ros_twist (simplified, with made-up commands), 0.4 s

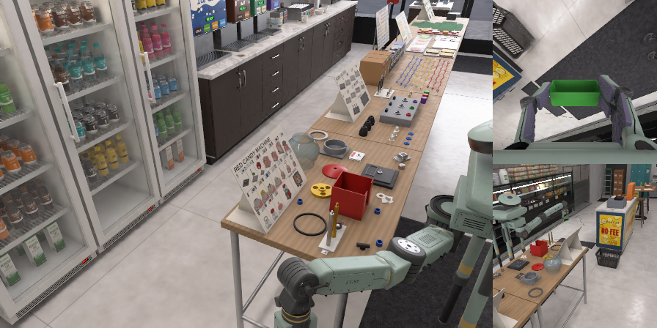R 494 653 137, -7 17 -98, -63 -77 -9, 79. Base. Camera 330 1114 998, 43 -73 -53, -87 -49 -3

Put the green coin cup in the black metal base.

twist: {linear: {x: 0.000, y: 0.000, z: 0.000}, angular: {x: 0.00, y: 0.00, z: 0.00}}
gripper: {position: 0.068}
cmd_vel: {linear: {x: -0.046, y: -0.050}, angular: {z: 0.000}}
